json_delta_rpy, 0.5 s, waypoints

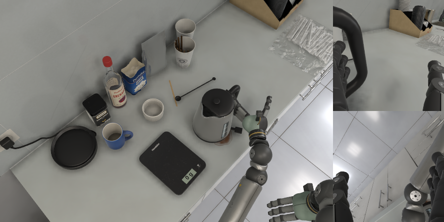R 483 -57 190, 0 0 -100, 0 100 0, 126, tips 0 -75 145, 23 74 147, 0 74 147, -23 74 147. L 921 13 117, 100 2 -8, 2 -100 -1, 126, tips 0 75 146, 23 -73 147, 0 -73 147, -23 -73 147. Camera 322 335 1160, 47 1 -89, 1 -100 0

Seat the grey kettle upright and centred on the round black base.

{"right": {"position": {"x": -0.1, "y": -0.2, "z": -0.3}, "rotation": {"roll": 0.0, "pitch": 0.1, "yaw": 0.0}}, "left": {"position": {"x": 50.0, "y": 23.9, "z": -3.1}, "rotation": {"roll": 0.0, "pitch": -0.1, "yaw": -0.1}, "thumb": {"thumb_x": 0.0, "thumb_y": -0.2, "thumb_z": 0.1}, "index": {"index_x": 0.0, "index_y": 0.5, "index_z": 0.2}, "middle": {"middle_x": 0.0, "middle_y": 0.5, "middle_z": 0.1}, "ring": {"ring_x": 0.0, "ring_y": 0.7, "ring_z": 0.1}}}
